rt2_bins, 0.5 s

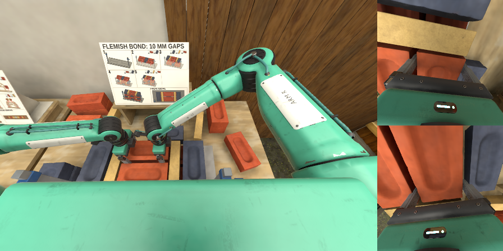R 373 120 146, 0 1 -100, 100 0 0, 105. L 373 281 143, 0 1 -100, 100 -1 0, 105. Base. Head -1 56. Camera 126 2 737, 56 -1 -83, -1 -100 0

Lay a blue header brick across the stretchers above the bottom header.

0 128 126 128 128 128 128 11 128 127 128 128 128 128 11 128 128 128 128 128
